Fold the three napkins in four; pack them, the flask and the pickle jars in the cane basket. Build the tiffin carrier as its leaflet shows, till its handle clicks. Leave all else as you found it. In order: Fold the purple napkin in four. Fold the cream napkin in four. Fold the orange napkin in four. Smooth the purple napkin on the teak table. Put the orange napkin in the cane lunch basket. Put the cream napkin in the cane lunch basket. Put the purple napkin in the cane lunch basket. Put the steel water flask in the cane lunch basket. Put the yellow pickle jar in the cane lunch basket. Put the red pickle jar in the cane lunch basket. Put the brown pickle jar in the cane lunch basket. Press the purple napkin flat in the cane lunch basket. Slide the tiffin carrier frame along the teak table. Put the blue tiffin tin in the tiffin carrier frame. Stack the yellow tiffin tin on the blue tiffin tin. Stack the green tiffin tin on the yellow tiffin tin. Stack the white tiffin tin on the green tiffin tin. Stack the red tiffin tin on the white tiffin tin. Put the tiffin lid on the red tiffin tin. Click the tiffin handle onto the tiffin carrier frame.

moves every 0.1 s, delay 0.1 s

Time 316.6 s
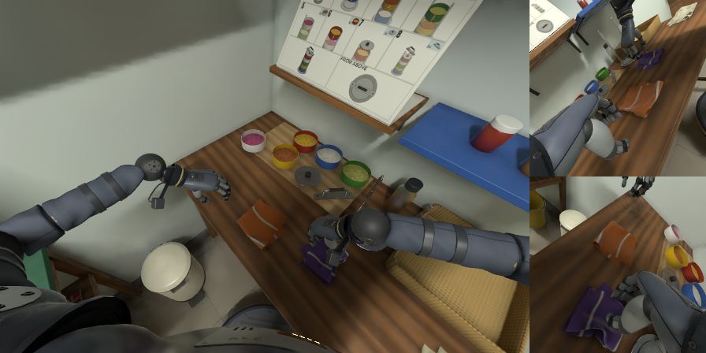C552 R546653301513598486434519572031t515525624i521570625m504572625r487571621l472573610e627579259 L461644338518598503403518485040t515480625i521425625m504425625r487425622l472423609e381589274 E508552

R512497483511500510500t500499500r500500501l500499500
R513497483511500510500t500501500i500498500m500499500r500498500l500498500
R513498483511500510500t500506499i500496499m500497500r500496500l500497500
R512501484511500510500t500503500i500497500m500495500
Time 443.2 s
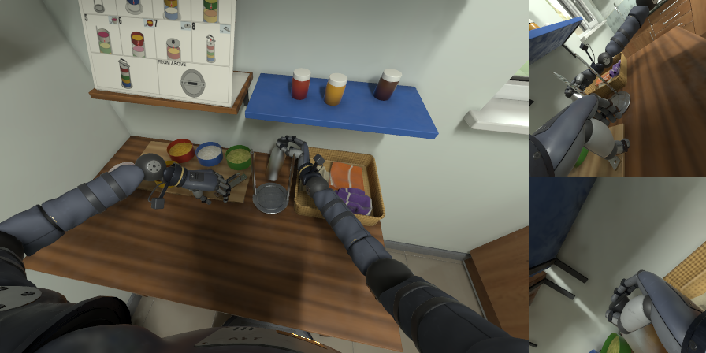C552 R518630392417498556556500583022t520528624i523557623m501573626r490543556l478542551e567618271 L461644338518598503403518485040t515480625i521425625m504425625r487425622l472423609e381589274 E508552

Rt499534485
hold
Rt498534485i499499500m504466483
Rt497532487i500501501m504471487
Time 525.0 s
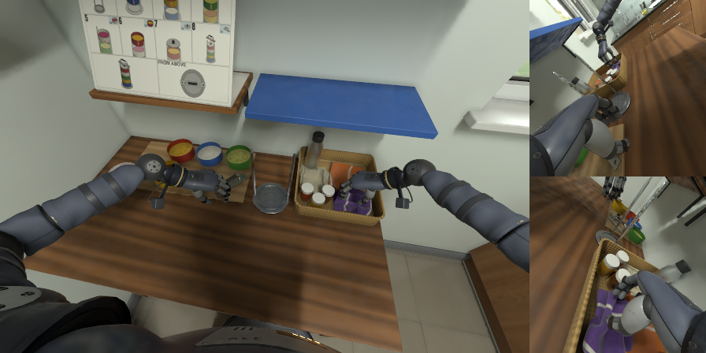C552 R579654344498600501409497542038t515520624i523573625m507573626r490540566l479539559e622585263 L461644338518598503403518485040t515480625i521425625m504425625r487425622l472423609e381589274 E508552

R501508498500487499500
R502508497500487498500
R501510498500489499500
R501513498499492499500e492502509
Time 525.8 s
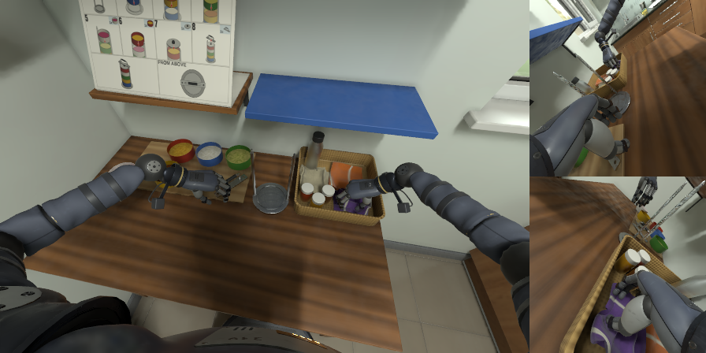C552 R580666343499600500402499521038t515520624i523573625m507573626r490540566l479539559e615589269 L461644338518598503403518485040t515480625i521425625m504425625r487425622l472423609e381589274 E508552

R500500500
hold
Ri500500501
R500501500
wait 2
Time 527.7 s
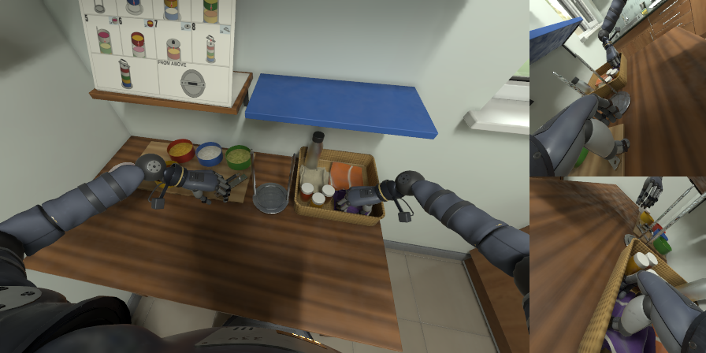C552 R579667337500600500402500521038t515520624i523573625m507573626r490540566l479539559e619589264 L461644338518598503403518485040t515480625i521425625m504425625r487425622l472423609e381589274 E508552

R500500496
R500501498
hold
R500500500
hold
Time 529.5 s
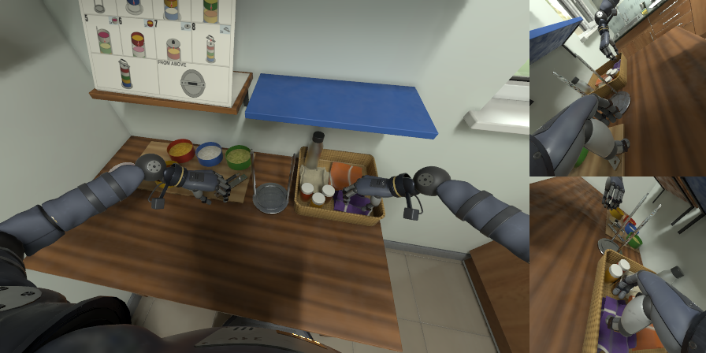C552 R575646334495600504417494555041t515519624i524575625m507575626r490540566l479539559e630579251 L461644338518598503403518485040t515480625i521425625m504425625r487425622l472423609e381589274 E508552

R490493494502514502500
R490492495502514503500t500498500i500502500m500502500
R490493495502514503500
R491493495502514502500t500498500i500502500m500502500
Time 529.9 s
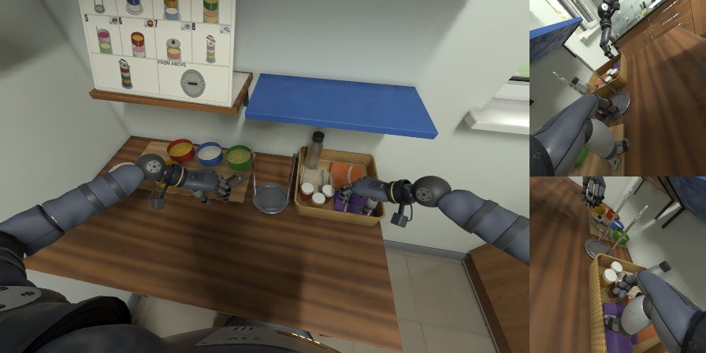C552 R571643332493599509430489571045t515517624i524577625m507577626r490540566l479539559e632576247 L461644338518598503403518485040t515480625i521425625m504425625r487425622l472423609e381589274 E508552

R490493494502513502500
R491493495502512502500t500498500
R492494496502511502500
R493495496502511502500t500498500i500501500m500501500
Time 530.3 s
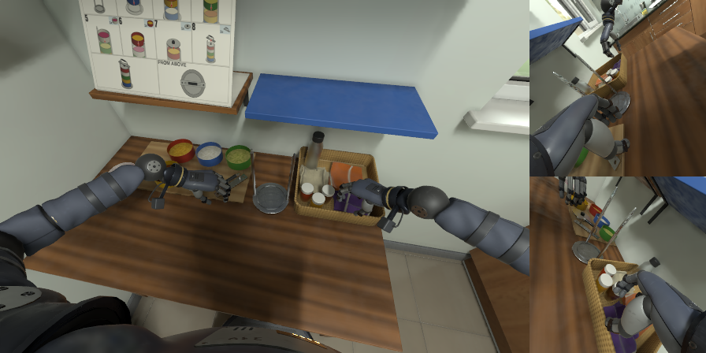C552 R567640330492599513445485582048t515515624i524578625m507578626r490540566l479539559e633577244 L461644338518598503403518485040t515480625i521425625m504425625r487425622l472423609e381589274 E508552

R493495496501510502500
R494496497501508501500
R496497499501505501500
hold
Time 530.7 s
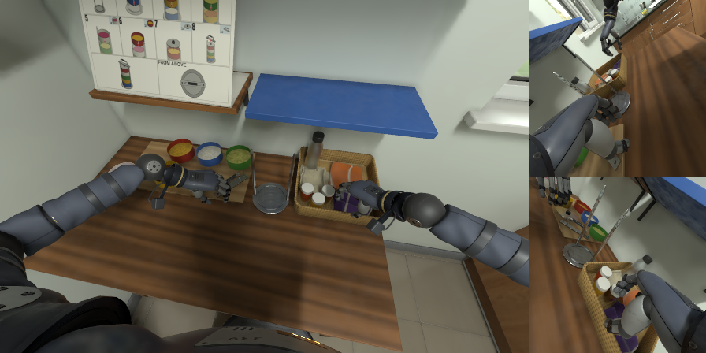C552 R565638329492598516455482588050t515514624i524579625m507579626r490540566l479539559e632580242 L461644338518598503403518485040t515480625i521425625m504425625r487425622l472423609e381589274 E508552

hold
hold
R498499501499502503500 L497499501500497500500
R496498502498505506500t500501500m500499499 L493497502500493500500
R495498502498506508500i500499501m500499500 L491497502500491500500
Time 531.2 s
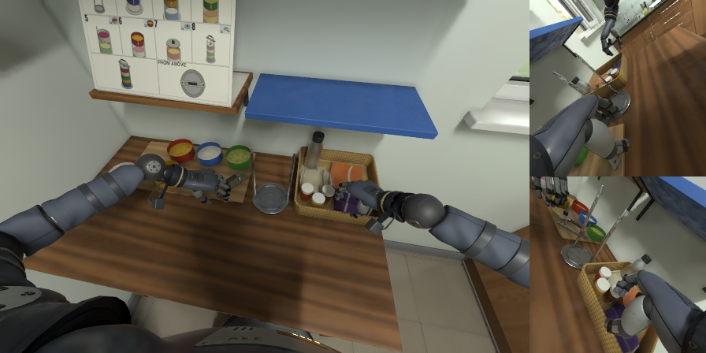C552 R564638329489598515458482589050t515514624i524579625m507579626r490540566l479539559e632581242 L460644338517598504403518481040t515480625i521425625m504425625r487425622l472423609e380587273 E508552

R494498502498507510500i500500501 L491497502500490500500
R493498502498508511500t501506500i500497500m500497500r500500499 L490497503500489500500
R493497502498508511500t500501500i500499500m500499500r500501500 L489496503500489500500
R492497503497508511500t500506499i500496499m500497499r500500499 L489496503500489500500
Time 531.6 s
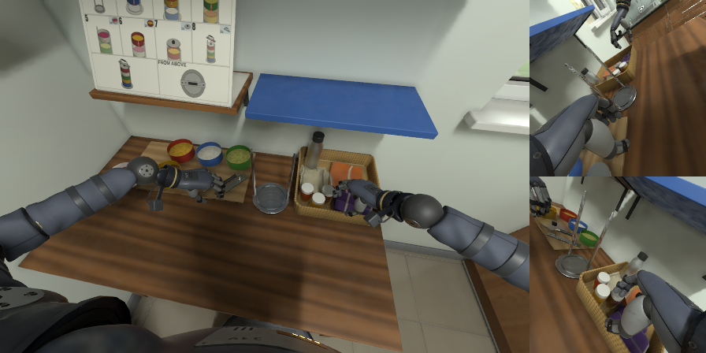C552 R561637330476596514471479593045t515517624i524577626m507577625r490540566l479539559e631583241 L456642340517598506407518467040t515480625i521425625m504425625r487425622l472423609e376584270 E508552

R492497503497509512500t500501500i500499500m500499500r500500501 L488496504500488500500
R492498503497510512500t500499500 L488496505500487500500
R492498503497510512500t500499500r499500500 L488497505500486500500
R492497503497510513500t500499500i500499500 L490498507500486500500
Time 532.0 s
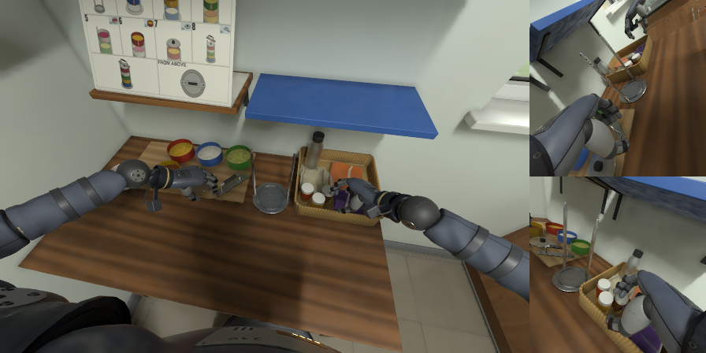C552 R557635332461591514488480597042t515519624i524576625m507576625r490540566l479539559e629587240 L451641341515598509415518450040t515480625i521425625m504425625r487425622l472423609e373579267 E508552

R492497503497510514500i500499500 L491499510499486501500
R491498503497510514500t500505500i500497500m500497500r500500499 L491500511499486501500
R490498503498510513500t500500501i500499500m500499500r501500500 L491500511500486500500
R489499504499511513500 L491500511500486500500
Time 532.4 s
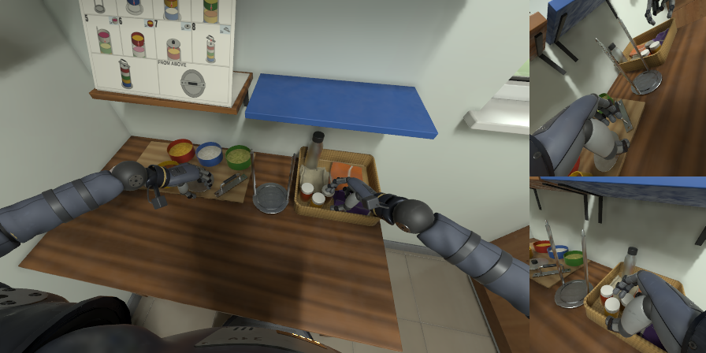C552 R552634333445582517507484598039t515520624i524574625m507574625r490540566l479539559e626594237 L447640346512599511428517433040t515480625i521425625m504425625r487425622l472423609e372579266 E508552

R489500506500511514500t500498500 L491499511500486501500
R489501507501511514500e482525492 L491500510499485501500
R488502508502511513500 L492500511499485500500
R488503508502511513500 L492500511500486500500
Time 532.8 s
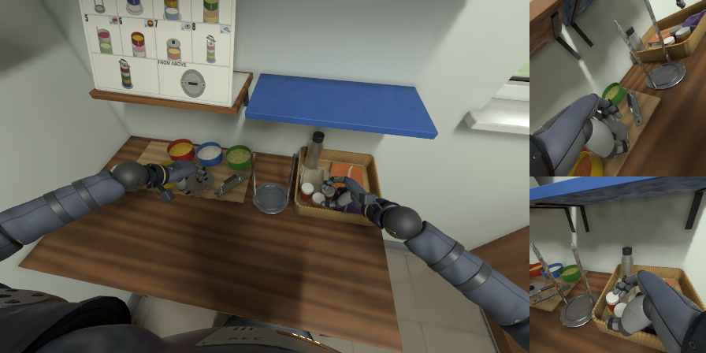C552 R547633336433569527526487596041t515519624i524574625m507575625r491540566l479539559e618605233 L443640350509599513444516419040t515480625i521425625m504425625r487425622l472423609e374582265 E508552

R489503508502510512500 L491500510500487501500
R489502508503510512500 L492500510500487501500
R489502508502510512500 L492500510500487500500
R489502507502510511500 L493500509499488500500
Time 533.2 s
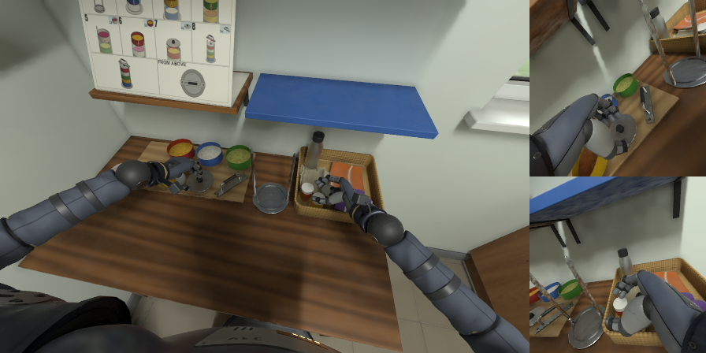C552 R542634340427557539540490591041t515519624i524574625m507575625r491540566l479539559e608614230 L439640355506599514459515410040t515480625i521425625m504425625r487425622l472423609e375585265 E508552

R490501507502509511500 L493500509499489501500
R491502506502509510500 L493500509500489501500
R491502506501508509500 L494500508500490500500
R491502505501507508500 L495500506500491500500
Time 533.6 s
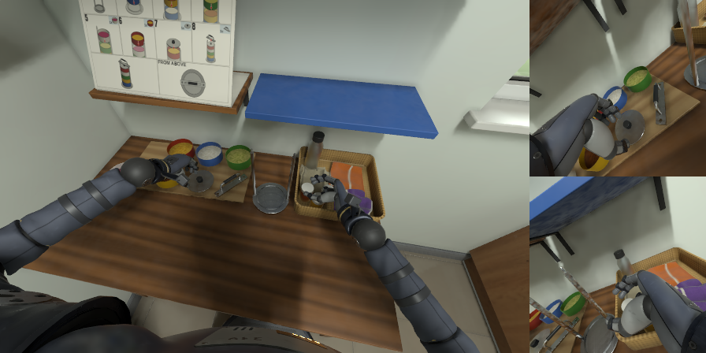C552 R538634344425543550554495584041t515519624i524574625m507575625r491540566l479539559e592624225 L436640359504599514476514404040t515480625i521425625m504425625r487425622l472423609e378590266 E508552

R493502505502506507500 L495500506500492500500
R496501503501504505500 L497500504
hold
L501499500500500501500
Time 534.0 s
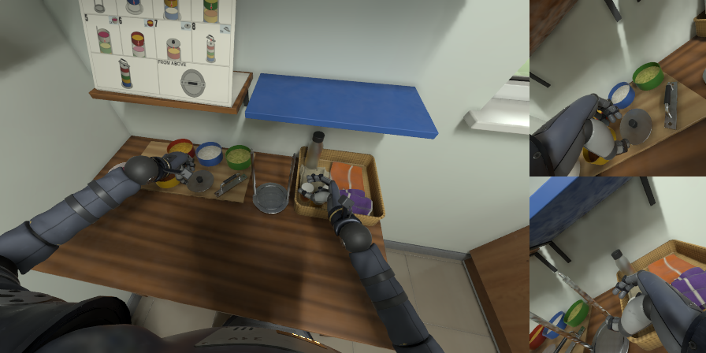C552 R535634346426534557561500579041t515519624i524574625m507575625r491540566l479539559e581628223 L434640361502599514486514402040t515480625i521425625m504425625r487425622l472423609e380593266 E508552

hold
hold
R497501502t500502500i500499500m500499500
R494503504t500501500
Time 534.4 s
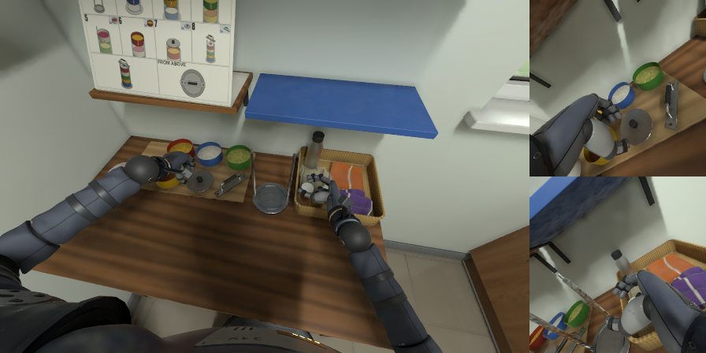C552 R535634346426534557561500579041t515519624i524574625m507575625r491540566l479539559e580628223 L434640361502599514486514402040t515480625i521425625m504425625r487425622l472423609e380593267 E508552

R492503506t500507499i500496499m500497499r500500499
R491503507t500502500i500498500m500498500r499500500
R490504508t501508499i500496499m500496499r500500499
R490505508t500500501i500499501m500499501r500500501
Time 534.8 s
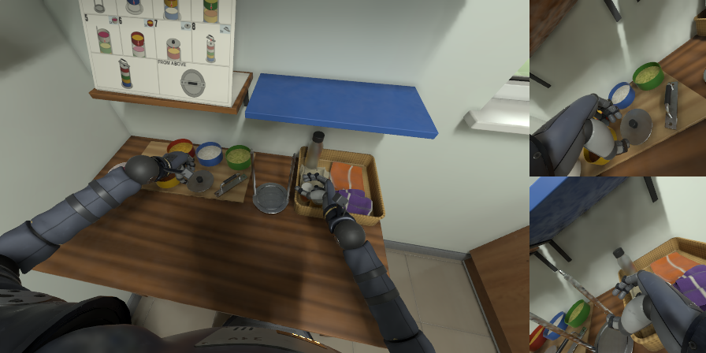C552 R531636349426534557561500579034t515523624i524571625m507572625r490540566l479539559e576630226 L434640361502599514486514402040t515480625i521425625m504425625r487425622l472423609e380593267 E508552

R490504508t500506499i500497500m500497500r500500499
R491504507t500498501i500500501m500499501r500500501
R491504507
R491504507i501500500
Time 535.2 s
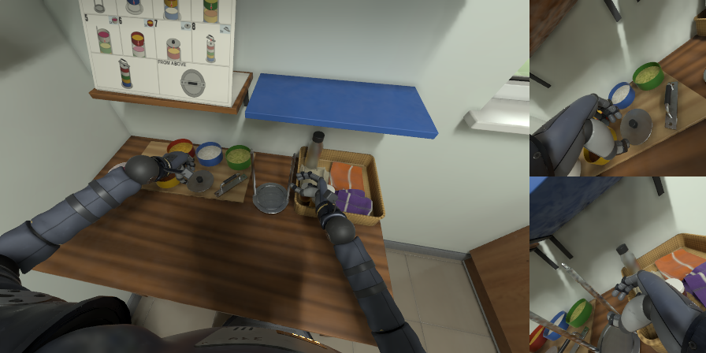C552 R527638352426534557561500579029t515526624i524570626m507570625r490540566l479539559e571630229 L434640361502599514486514402040t515480625i521425625m504425625r487425622l472423609e380593267 E508552

R492503506t500499500i500499500
R494503505
R497501503
R499500501
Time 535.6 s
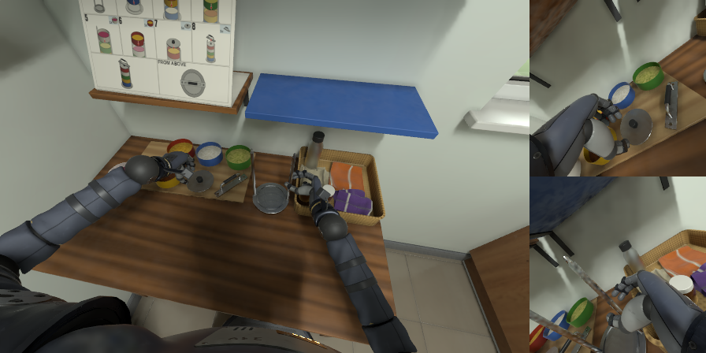C552 R524639355426534557561500579030t515524625i524569626m507570626r490540567l479539559e568631231 L434640361502599514486514402040t515480625i521425625m504425625r487425622l472423609e380593267 E508552

hold
Rt500505500i500495500m500495500
Ri500494500m500494500
Rt500505500i500494500m500494500
Rt500505500i500493500m500494500
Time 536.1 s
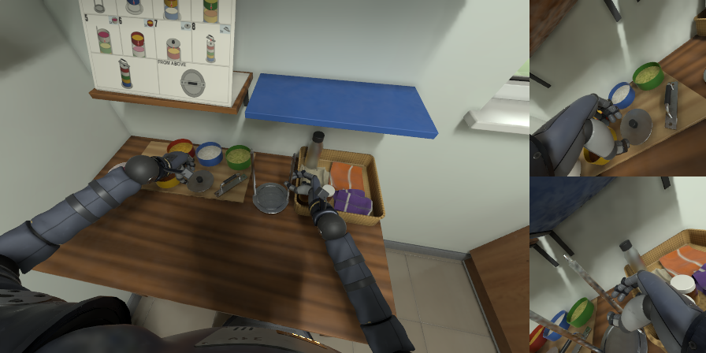C552 R524639355426534557561500579022t515528625i524564626m507565626r490540567l479539559e568631231 L434640361502599514486514402040t515480625i521425625m504425625r487425622l472423609e380593267 E508552

Rt500504500i500494500m500494500
Rt500504500i500493500m500494500
Rt500505500i500493500m500494500
Rt499505500i500493500m500494500
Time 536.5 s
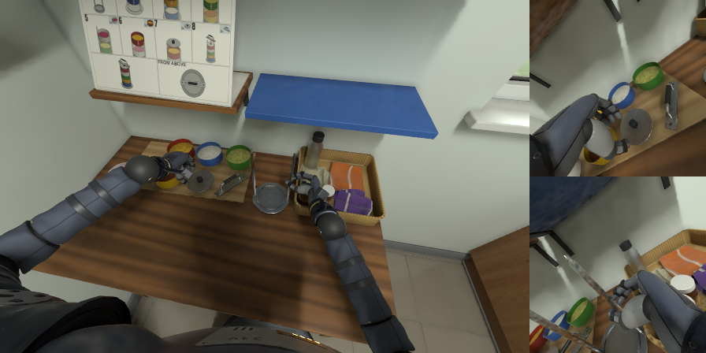C552 R524639355426534557561500579010t516532625i524557626m507558626r490540567l479539559e568631231 L434640361502599514486514402040t515480625i521425625m504425625r487425622l472423609e380593267 E508552

Rt499500499i500494499m500494499
Rt500507498i499495498m499496498r500500499
Rt502521492i497490495m499491494r500500497l500500498
Rt504534484i496487493m498487491
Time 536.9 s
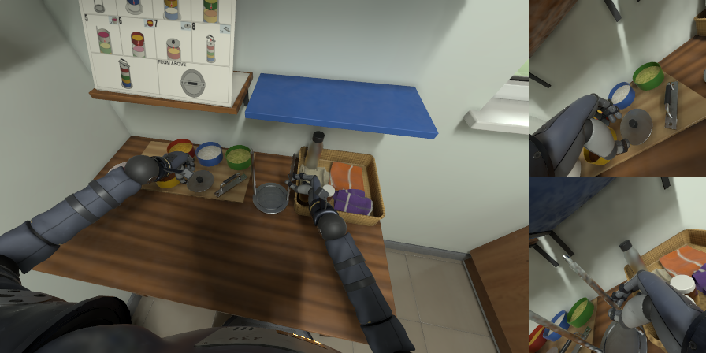C552 R524639355426534557561500579005t515533625i524551626m506554626r490540566l479539559e568631231 L434640361502599514486514402040t515480625i521425625m504425625r487425622l472423609e380593267 E508552

Rt505536483i496486493m499485491r500500497l500500497
Rt504531485m500485492r500500497
Rt504520490m502493496r500500497l501501498
Rt505521489i498485493m502493496r500500497l501501498
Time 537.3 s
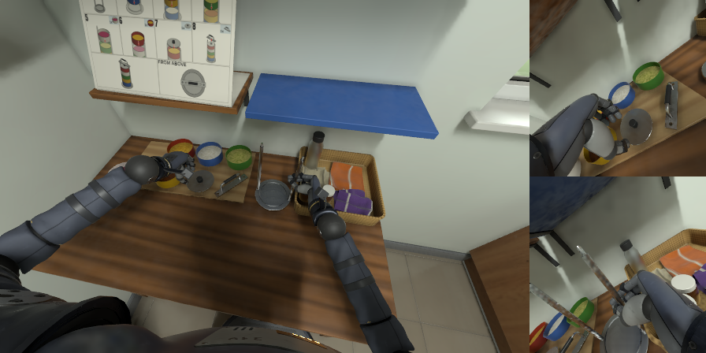C552 R524639355426534557561500579000t514545621i521551625m503547621r490540562l479539556e568631231 L434640361502599514486514402040t515480625i521425625m504425625r487425622l472423609e381593267 E508552

Rt501497502i502500500m502506503r500500504l500499504
Rt501510497i499494497m500501500r499501503l500499502
Rt502521490i494490495m500494496r499501500l499500500
Rt504527486i496486493m500490494r500500497l501500497
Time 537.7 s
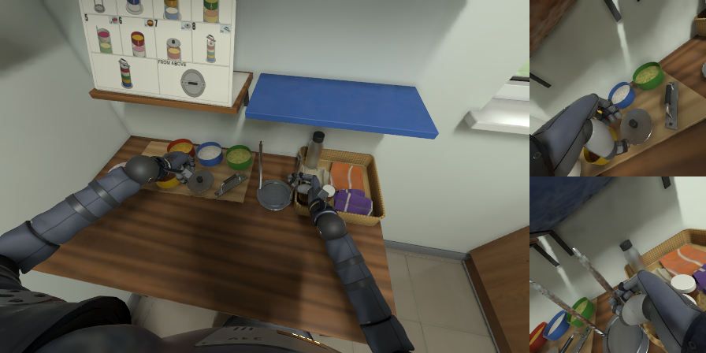C552 R524639355426534557561500579000t516545622i523551625m506550623r490540564l479539558e568631231 L434640361502599514486514402040t515480625i521425625m504425625r487425622l472423609e381593267 E508552

Rt503523488r500500497l501501498
Rt503521489i496486494m498492496r500500497l501501498
Rm497492496l500501498
Rr500501497l500500498
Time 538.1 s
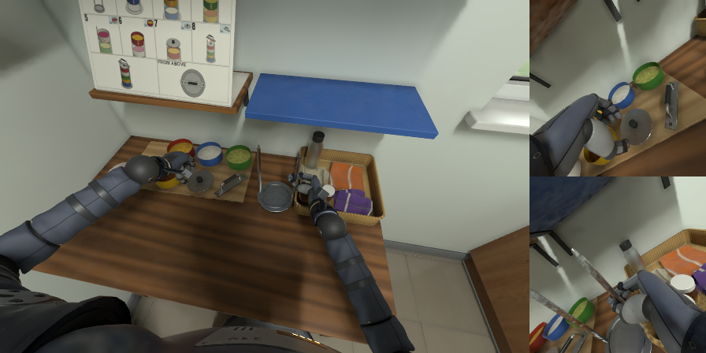C552 R524639355426534557561500579000t516547621i524551625m506549622r490540560l479540555e568631231 L434640361502599514486514402040t515480625i521425625m504425625r487425622l472423609e380593267 E508552

Rt504522489i497484493m500491496r500501497l500500498
R499501499t503519490i499484493m500493496l500501498
R496501497t503515493i500486494m500495497r500501498
R493500496t502512495i499488495m500496498l500501499
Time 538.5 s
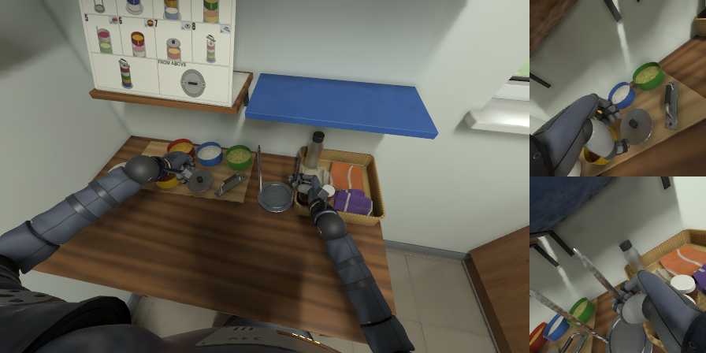C552 R523639354426534557561500579000t515548621i523552625m505548622r490541557l478541552e567631231 L434640361502599514486514402040t515480625i521425625m504425625r487425622l472423609e380593267 E508552

R491499495t501509496i497492497m501498499r500501499l500501499
R490499494t501507497i497493497m501498499r499501499
R491500492t501506497i498493497m501499499r499501499
R494501494t501505498m500499499
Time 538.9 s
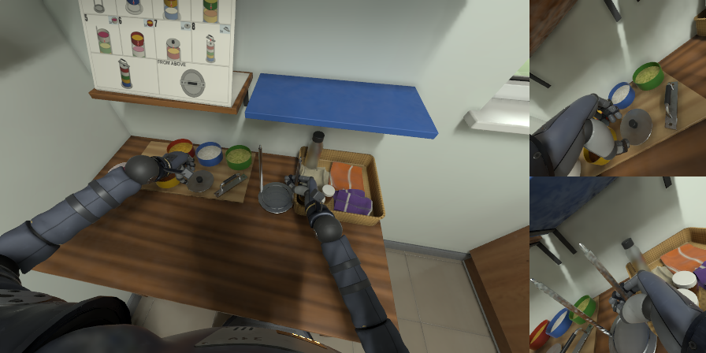C552 R520639352426534557561500579000t516548622i524552626m506549623r490542556l478542551e564631228 L434640361502599514486514402040t515480625i521425625m504425625r487425622l472423609e380593267 E508552

Ri498492497r500501500
Rt500505499m500499500
R500500500t500503499i498494498r500501499
Rt499496501i500498500m500503502
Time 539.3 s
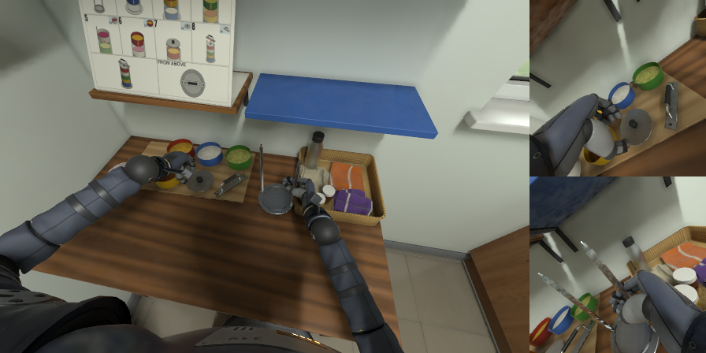C552 R519639351426534557561500579000t516547622i524552626m506550623r490543556l478542551e563631228 L434640361502599514486514402040t515480625i521425625m504425625r487425622l472423609e380593267 E508552

R498500499t499495501i500499500r500500501l500499501
R495500496t499493501i500501500m500505502r500497503l500500503
R493500494t499492502i500504500m500506502r500498505l501498507
R491500493t499493501m500505501r500498509l501498507
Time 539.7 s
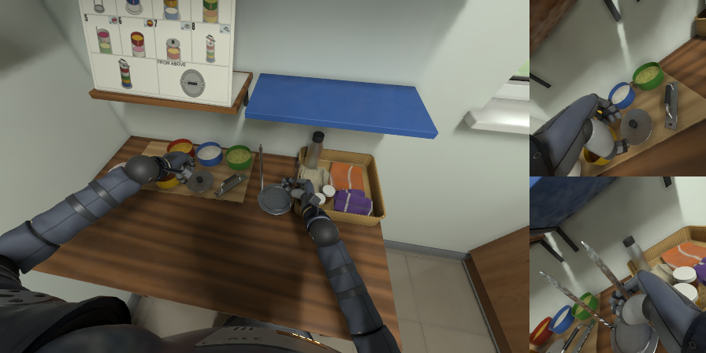C552 R517639350426534557561500579000t515540623i524554626m506554625r490541558l478541554e561632226 L434640361501599514486514402040t515480625i521425625m504425625r487425622l472423609e380593267 E508552

R489501493i500504500r500499509
R489501492r500499507l501499503
R488501492t500500501i499500499m501500500r500500505
R488501492
